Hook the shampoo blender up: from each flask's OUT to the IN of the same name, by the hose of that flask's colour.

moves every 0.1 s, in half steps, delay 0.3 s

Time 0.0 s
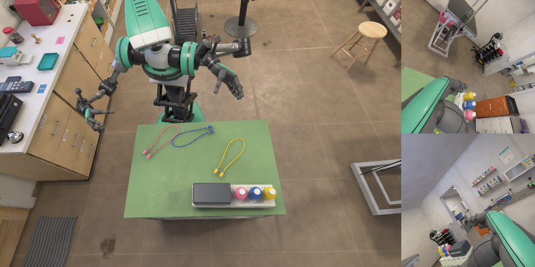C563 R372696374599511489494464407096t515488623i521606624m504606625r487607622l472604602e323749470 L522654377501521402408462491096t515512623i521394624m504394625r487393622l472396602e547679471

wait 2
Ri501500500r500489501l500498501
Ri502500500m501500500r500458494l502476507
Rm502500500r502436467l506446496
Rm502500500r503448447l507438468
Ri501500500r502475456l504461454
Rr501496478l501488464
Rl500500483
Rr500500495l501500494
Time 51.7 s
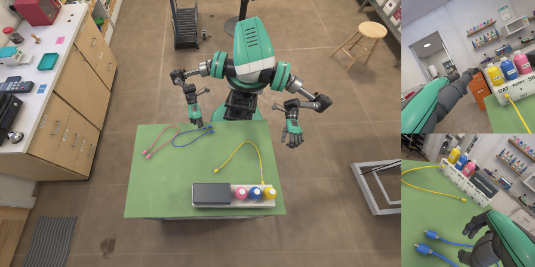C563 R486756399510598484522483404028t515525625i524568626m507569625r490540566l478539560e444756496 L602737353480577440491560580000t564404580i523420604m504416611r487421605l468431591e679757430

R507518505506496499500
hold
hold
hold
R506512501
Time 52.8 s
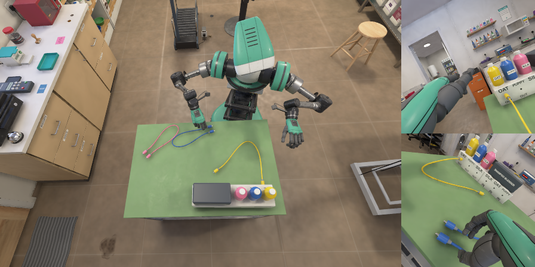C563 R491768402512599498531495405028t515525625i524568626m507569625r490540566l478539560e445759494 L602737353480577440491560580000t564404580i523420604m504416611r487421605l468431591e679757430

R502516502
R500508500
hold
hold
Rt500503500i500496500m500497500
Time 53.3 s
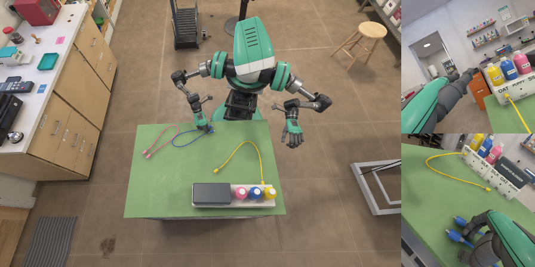C563 R494777403512599498530495405028t515525625i524568626m507569625r490540566l478539560e445761497 L602737353480577440491560580000t564404580i523420604m504416611r487421605l468431591e679757430

R502504498t500505500i500493500m500495500
Rm500495500
Rt500506500i500493500m500495500
Rt500506500i500493500m500495500
Rt500506500i500493500m500495500
R500506500t500506500i500493500m500495500
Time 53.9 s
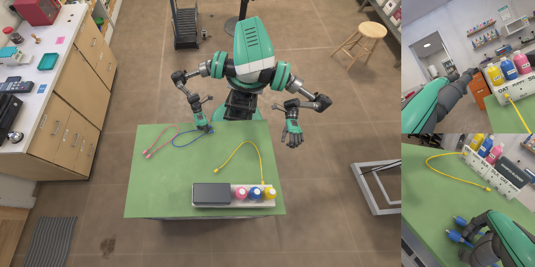C563 R494777403512599498530495405021t515527625i524562626m507564625r490540566l478539560e445761496 L602737353480577440491560580000t564404580i523420604m504416611r487421605l468431591e679757430

Rt500507499i500494499m500495500
Rt500507499m500494500
Rt500507499m500494500
Rt500502500m500494500
Rt500502499m500494499
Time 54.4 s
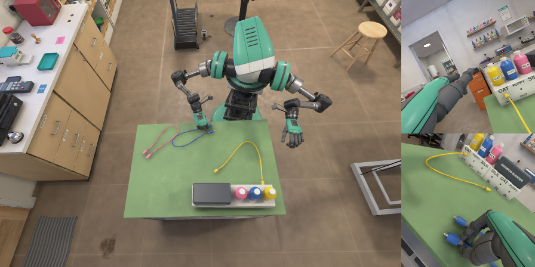C563 R494777403512599498530495405007t515533625i524553626m507557626r490540566l478539560e445761497 L602737353480577440491560580000t564404580i523420604m504416611r487421605l468431591e679757430

Rm499493499
R500506500t500511497i498496498m499496498
R500500502t502521494i497491497m499493496r500500497l501501498 L498498500
R498492502t503531488i496487495m499489493
R498474500500500500500t503532487i496486494m498487492l501500497
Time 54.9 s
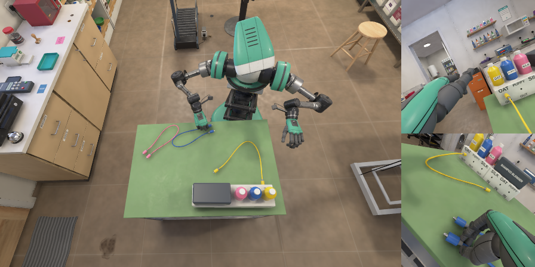C563 R494777402512599498530494405004t515533625i524553626m507551626r490540566l478539560e445761497 L602737353480577440491560580000t564404580i523420604m504416611r487421605l468431591e679757430

R500458500t502525491i497488495m498490494r499500497l500500498
R502458500t501517495i499491497m497493497l500500498
R500466500r500500497l500500498
Rt501520493i499490496m497491495r500500497l501501498
R500494500t502524492i498490496m498489495l500501498
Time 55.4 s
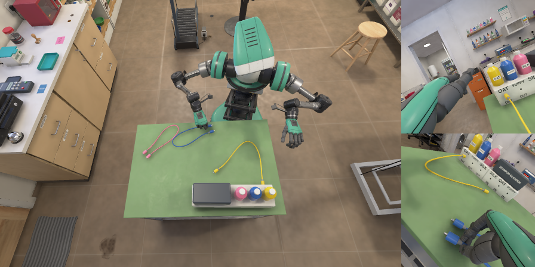C563 R494772402512599498530495405002t516535625i522553626m509551625r490540563l479539557e445761495 L602736353480577440491560580000t564404580i523420604m504416611r487421605l468431591e679757430

Rt502526490i497489495m498488493r500501497l500501498
R500498502t503529489i496488495m498487493l500500498
Rt503532486i495486494m498485491r500501498l500501498
R502494502502506500500i496486494
R504490501506514501500r500501499l500501499
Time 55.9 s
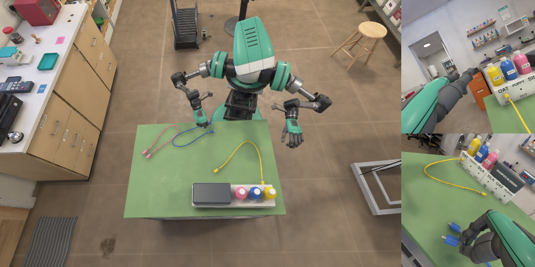C563 R494768402512599498530495405002t515534626i524551626m507553626r490541559l479541553e446760493 L602737353480577440491560580000t564404580i523420604m504416611r487421605l468431591e679757430

R508482503510524501500
R511478505512532500500r499501499
R515478506514534498500t503525491i496490496m500488494r499501499l500500499
R515478506516534498500t502517495i497494498m500492497
R513478506516534498500t501512497i497496499m500494498r500501500l501500500
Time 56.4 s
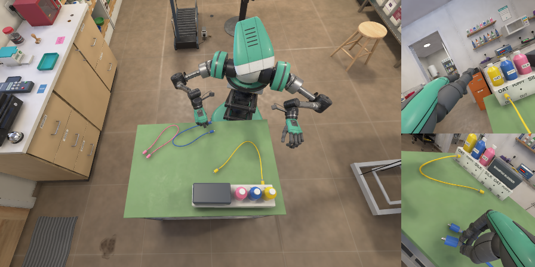C563 R495766403511599501521498402001t514535625i525550626m506552626r490542557l478542551e446759490 L602737353480577440491560580000t564404580i523420604m504416611r487421605l468431591e679757430

R513478506514534498500t501513496r500500502l501499502
R515478506514534496500t501514496i498495498m499494497r500499503l501499503e509482462
R515478506513534494500r500499503e508472467
R515478506513534494500e504464473
R515480506513534494500l500500501e505462475
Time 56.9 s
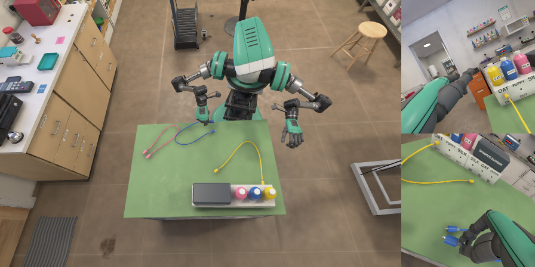C563 R498760405515598510491511401002t515533626i524550626m507552626r490543556l478542551e448757480 L602737353480577440491560580000t564404580i523420604m504416611r487421605l468431591e679757430

R515478506513534492500r500500501e505462477
R517480506513534492500e504462481
R515478506513532490500e504462485
R517478506511532490500e504464487
R517478506511534488500e504466487
